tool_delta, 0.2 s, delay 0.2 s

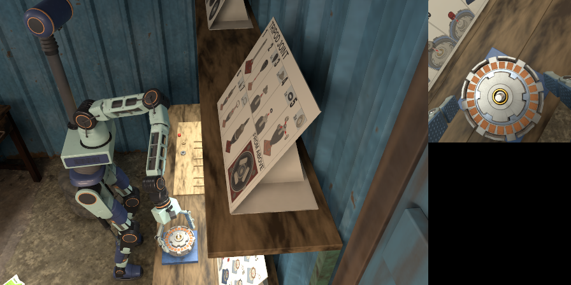R -169 1256 850, 31 91 -28, -66 -1 -75, 138. Base. Camera 2135, -1 65 76, 100 2 0

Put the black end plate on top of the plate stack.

R517470450502499495500 B500500500
